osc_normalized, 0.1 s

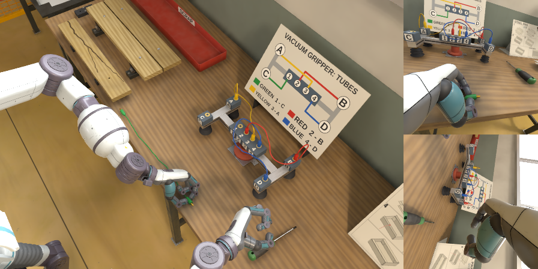R 705 -449 195, 77 -50 -40, 57 81 9, 9, tips 24 37 133, 26 80 136, 9 54 92. L 597 -162 -2, 5 -66 -75, -99 -10 2, 0, tips 26 -43 132, 27 -71 134, 9 -54 83. Camera 321 -635 1229, 32 46 -83, 82 -57 0

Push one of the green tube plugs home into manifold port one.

[0.000, 0.000, 0.000, 0.000, 0.000, 0.000, 0.85, 0.000, 0.000, 0.000, 0.000, 0.000, 0.000, 0.000, 0.000, 0.000, 0.009, 0.004, 0.066, 0.036, -0.063, -0.049, 1.00, 0.000, -0.016, -0.006, 0.000, 0.013, -0.006, 0.000, -0.003, -0.009]
